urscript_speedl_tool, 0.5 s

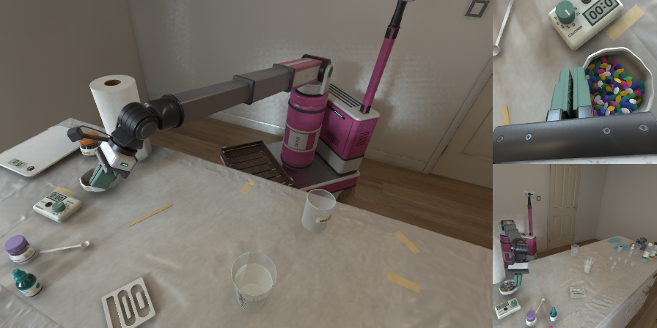R -349 466 481, -56 73 -40, -60 -3 80, 3. Camera 521, 2 64 77, 100 -3 0

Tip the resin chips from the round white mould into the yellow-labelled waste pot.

speedl(in_tool([-0.017, -0.145, -0.141, 0.00, 0.00, 0.22]), a=5)
rq_move(244)
